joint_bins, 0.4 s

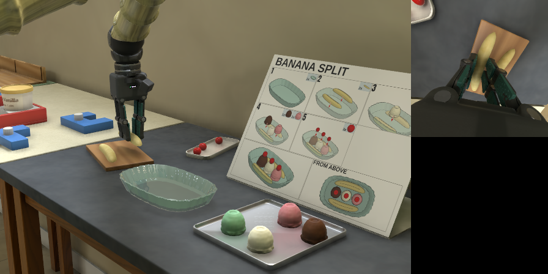R joints 111 -4 58 87 -64 -61 -8, 688 252 67, 1 0 -100, -100 9 -1, 22. Torso joints 659. Base. Camera 61 -1048 467, 52 80 -28, 84 -55 -1

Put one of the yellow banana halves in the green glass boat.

138 160 125 163 119 130 113 45 127 128 128 128
